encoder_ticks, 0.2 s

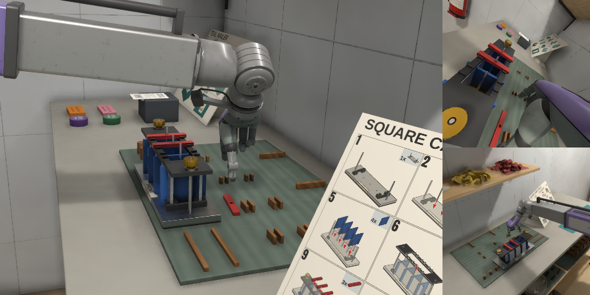R joints 9 83 227 35 -78 -85, 765 -10 897, -1 -3 -100, 35 94 -3, 61, tips 15 -8 122, 15 101 119, 7 36 86, -9 31 78, -18 32 70. Torso joints 690. Base. Camera 343 -800 1229, 43 84 -32, 90 -44 4
2155,2990,227,2451,1162,1078,61,15,-8,122,15,101,119,7,36,86,-9,31,78,-18,32,70,690,0,0,2048

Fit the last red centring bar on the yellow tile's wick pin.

2160,2966,249,2454,1139,1004,61,15,-8,122,16,101,119,7,36,86,-9,31,78,-18,32,70,690,0,0,2048
